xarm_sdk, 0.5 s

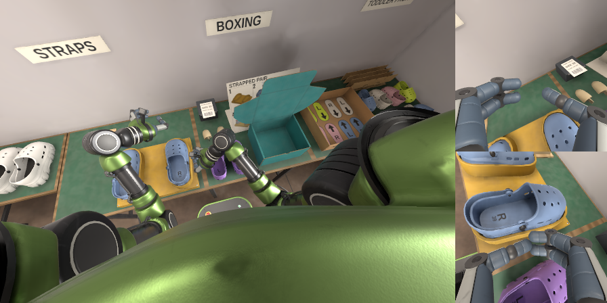R 382 81 932, 40 58 -71, 91 -32 26, 0, tips 0 -8 127, 12 5 130, -12 5 131. L 539 186 1110, 88 -16 -44, -35 -85 -40, 29, tips 0 24 130, 12 -22 131, -12 -22 131. Base. Camera 90 -14 1620, 39 -10 -92, -25 -97 0
right.set_servo_cartesian([381.9, 80.7, 931.8, 160.2, -41.0, 84.3])
right.set_gripper_position(0)
right.move_thumb(0.0, -7.6, 127.0)
right.move_index(11.5, 5.3, 130.1)
right.move_middle(-11.5, 4.6, 130.6)
left.set_servo_cartesian([539.2, 186.2, 1109.6, -138.1, -53.7, -58.0])
left.set_gripper_position(197)
left.move_thumb(0.0, 24.2, 129.7)
left.move_index(11.5, -22.2, 130.6)
left.move_middle(-11.5, -22.1, 130.5)
base.move(0.0, 0.0, 0.0)

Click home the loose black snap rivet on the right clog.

right.set_servo_cartesian([356.2, 79.5, 1016.4, 160.2, -40.9, 84.3])
right.set_gripper_position(272)
right.move_thumb(0.0, -29.1, 128.9)
right.move_index(11.5, 28.4, 130.2)
right.move_middle(-11.5, 28.3, 130.7)
left.set_servo_cartesian([539.2, 186.4, 1109.5, -138.1, -53.7, -58.0])
left.set_gripper_position(267)
left.move_thumb(0.0, 29.2, 129.3)
left.move_index(11.5, -27.6, 130.4)
left.move_middle(-11.5, -27.5, 130.4)
